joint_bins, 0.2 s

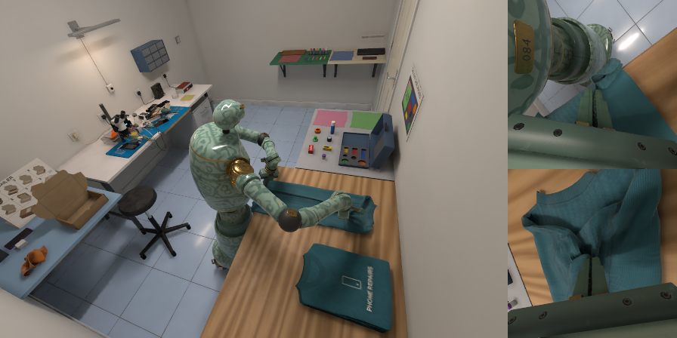R joints 78 75 -84 90 -105 56 40, 548 -446 844, 41 19 -89, -57 -71 -41, 2. L joints 67 -2 -86 107 128 -136 -115, 246 -50 832, -29 13 -95, 95 -4 -30, 3. Torso joints 269. Base. Camera -20 -1035 1884, 16 73 -67, 93 -33 -14

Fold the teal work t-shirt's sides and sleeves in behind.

127 129 128 128 129 127 126 7 128 128 128 128 128 128 128 30 128 128 128 128
